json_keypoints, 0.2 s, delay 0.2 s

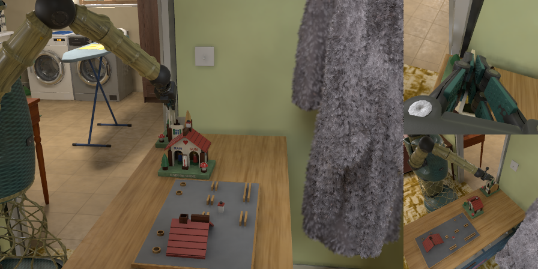R 721 262 973, 11 74 -67, 99 -14 0, 5. Camera 901 -1570 1469, -3 94 -33, 100 2 -2
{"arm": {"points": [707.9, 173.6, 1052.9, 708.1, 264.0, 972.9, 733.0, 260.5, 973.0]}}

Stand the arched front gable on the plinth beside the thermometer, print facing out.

{"arm": {"points": [708.2, 173.8, 1018.9, 711.0, 263.6, 938.8, 730.8, 260.8, 938.8]}}
